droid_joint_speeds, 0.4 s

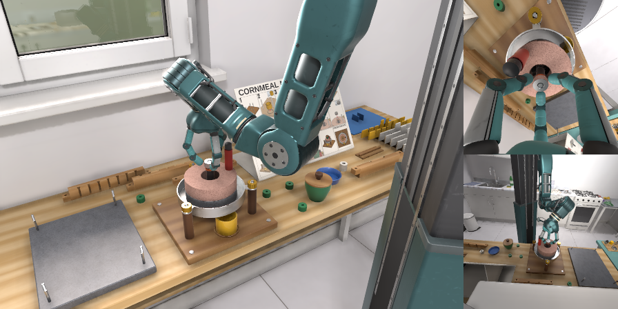R joints 27 7 108 -42 -108 -108, 342 -211 168, 0 0 -100, 42 91 0, 31, tips 0 -24 152, 21 12 152, -21 12 152. Torso joints 820. Base. Camera 140 552 633, 16 -85 -50, -98 -18 -2

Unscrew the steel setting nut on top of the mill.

[0.00, 0.01, -0.01, 0.00, 0.00, 0.01, 0.84, 0.000, 0.012, 0.000, -0.009, -0.007, 0.000, 0.010, -0.006, 0.000, 0.000, 0.000, 0.000, 0.000]
